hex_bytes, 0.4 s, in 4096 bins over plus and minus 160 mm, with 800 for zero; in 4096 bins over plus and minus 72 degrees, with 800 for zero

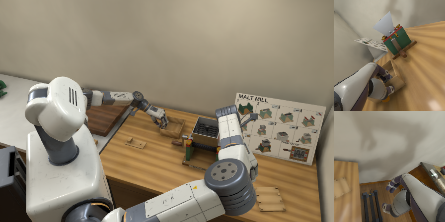R 245 754 565, 0 100 0, 45 0 -89, 35, tips 15 22 125, 24 72 125, 6 72 126, -10 41 66, -21 39 60. L -60 1013 1102, 28 95 -10, -90 30 33, 0, tips 15 -39 124, 24 -54 125, 6 -54 126, -10 -40 59, -21 -39 53. Base. Camera 1780, -2 63 78, 100 3 0

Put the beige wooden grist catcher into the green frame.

800800800800800800A288008008008008008008008008008008008008008008008017A96F5800800800FFF7F68118058008008008008008007F57EC7EE7FC7F27E6800800800
